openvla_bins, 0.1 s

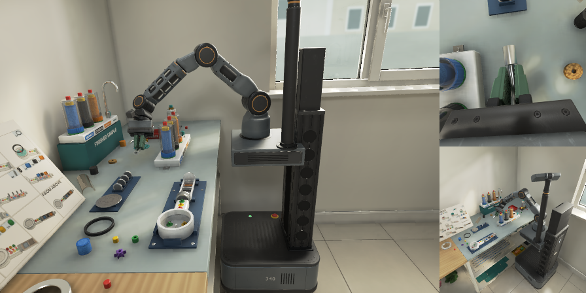R -328 -3 1077, 0 94 -34, -100 -1 -2, 11. Base. Camera 427, -4 -94 -35

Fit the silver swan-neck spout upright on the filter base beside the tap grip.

129 114 135 127 105 136 1 128 128 128
